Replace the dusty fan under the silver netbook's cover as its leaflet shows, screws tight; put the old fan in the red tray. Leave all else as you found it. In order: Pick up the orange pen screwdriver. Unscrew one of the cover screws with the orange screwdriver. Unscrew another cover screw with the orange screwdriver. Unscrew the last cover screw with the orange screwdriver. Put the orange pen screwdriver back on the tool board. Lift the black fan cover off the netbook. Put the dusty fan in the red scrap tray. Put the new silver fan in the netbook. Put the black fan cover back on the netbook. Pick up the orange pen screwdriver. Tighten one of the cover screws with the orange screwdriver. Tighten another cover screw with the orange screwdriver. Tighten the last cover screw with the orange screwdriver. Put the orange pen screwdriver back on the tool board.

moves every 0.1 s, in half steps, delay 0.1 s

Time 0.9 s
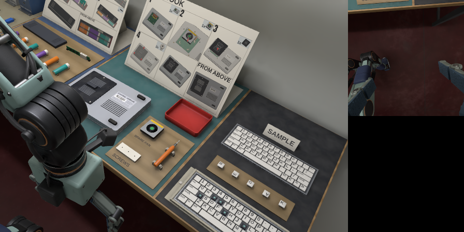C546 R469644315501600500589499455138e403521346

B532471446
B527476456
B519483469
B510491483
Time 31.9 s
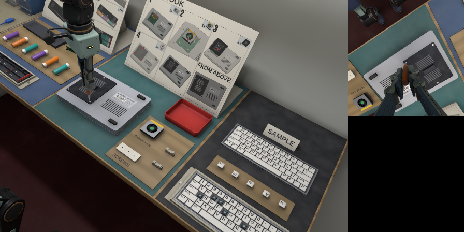C546 R448655427500600500441500580011e419523373

R500500497500614500500
R500500497499618499500
R500500497499616499500
R499500499499616499500
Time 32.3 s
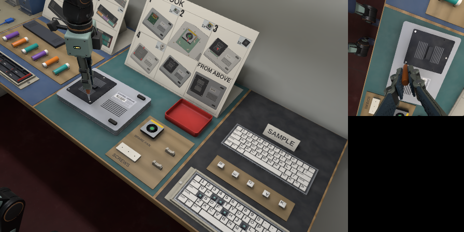C546 R448655426500600500516500599011e414522375

R497500497500616500500
R497502497500616500500e469500520
R499502499499616499500
R496500501499618499500
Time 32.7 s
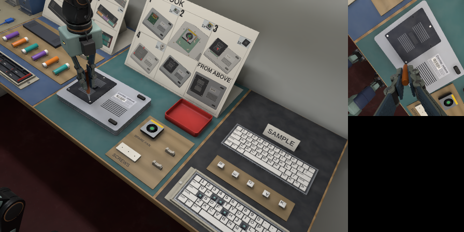C546 R448655425500600500586500551011e408522379

R497500500499618499500
R497500500499618499500
R496502501500618500500
R497500503500618500500
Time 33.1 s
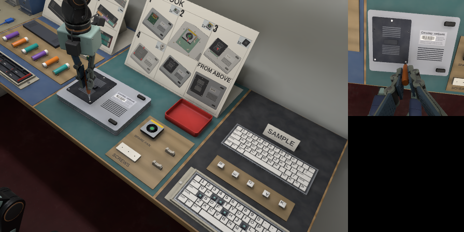C546 R447655425500600500594500465011e402522384

R499500501499618499500
R500500503499616499500
R500502503499618499500e469510529
R500500503501618499500
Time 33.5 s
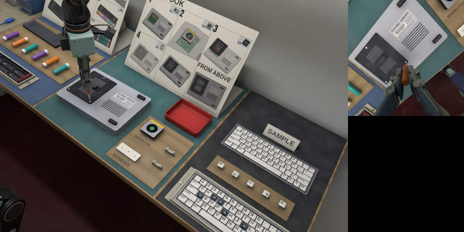C546 R447655426500600500530500405011e397523388

R500500503500618497500
R501500501499618499500
R503502503500618500500
R503502503500616500500e468522533
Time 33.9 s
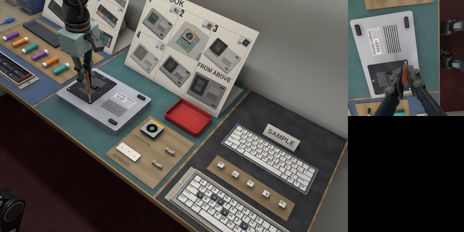C546 R447655426500600500444500417011e390526394

R503500500499616499500
R501500501499616499500
R503500500499618499500
R503502500500608500500
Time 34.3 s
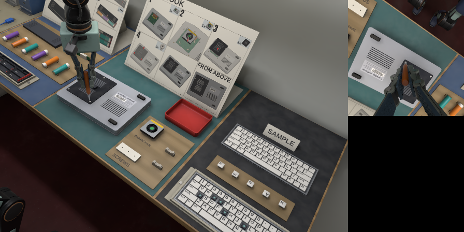C546 R448655427500600500400500491011e383531401

R501502501500568500500
R501500499500524500500
hold
hold
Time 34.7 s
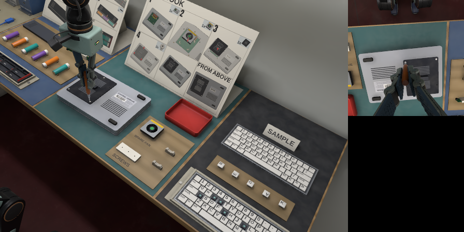C546 R448655427500600500409500542011e380535405

R500504500501500499500
R500508500
R500510500
R500510500500492500500
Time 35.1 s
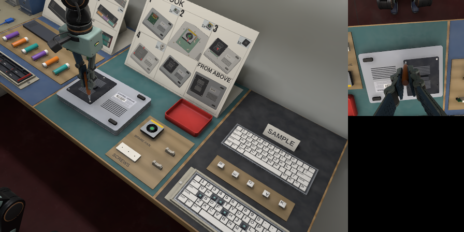C546 R448656427500600500409500542011e380534405

R497506500500450500500
R497508500500406500500
R497508500500386500500
R496508498501382501500e532480476
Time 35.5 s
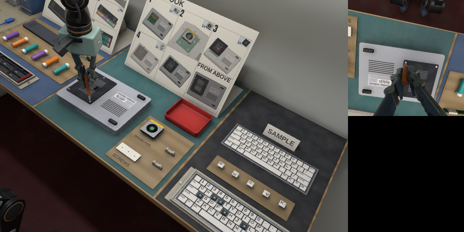C546 R448657427501600500400501508011e383532403

R496508498500380503500e532482476
R497508497499380501500e535484473
R497506497501380501500e535484473
R499506496501382501500
